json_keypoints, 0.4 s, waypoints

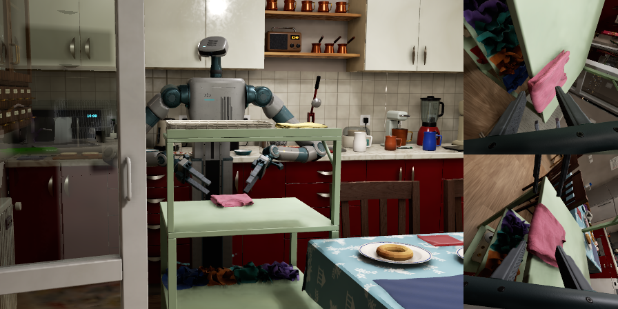R 395 -101 855, 51 71 -48, 69 0 73, 62. L 393 97 855, 58 -61 -54, 69 0 73, 62. Base. Camera 2793 -467 1301, -97 20 -12, 20 98 1
{"right": {"points": [333.9, -186.5, 913.0, 366.3, -101.0, 825.0, 422.9, -100.6, 884.8]}, "left": {"points": [323.2, 169.6, 920.2, 421.1, 97.2, 884.8, 364.8, 96.8, 825.1]}, "base": [0.0, 0.0, 0.000]}

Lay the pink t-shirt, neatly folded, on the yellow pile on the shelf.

{"right": {"points": [303.4, -193.8, 866.7, 359.9, -105.6, 795.0, 394.6, -105.6, 869.8]}, "left": {"points": [287.9, 169.8, 872.1, 393.4, 99.5, 868.9, 359.1, 99.3, 794.3]}, "base": [0.0, 0.1, 0.000]}
